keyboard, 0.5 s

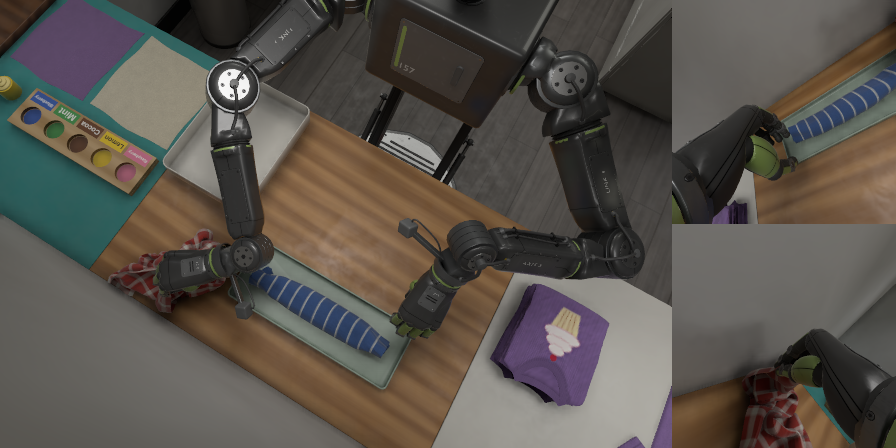R -314 909 129, -49 86 -11, -85 -50 -14, 0, tips 15 48 124, 22 54 127, 4 49 126, -12 47 122, -28 49 110. L 158 869 90, -7 100 3, 50 1 87, 32, tips 15 -23 124, 21 -70 125, 4 -71 125, -13 -71 122, -28 -73 109. Base. Camera 1820, 3 96 29, 100 -3 0

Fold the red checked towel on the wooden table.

R> d5 r31 w1 q3 l4 L> d3 w5 i8 e2 j10 z13 thumb 0 4 0 index 0 -3 0 middle 0 -3 0 ring 0 -3 0 little 0 -3 0
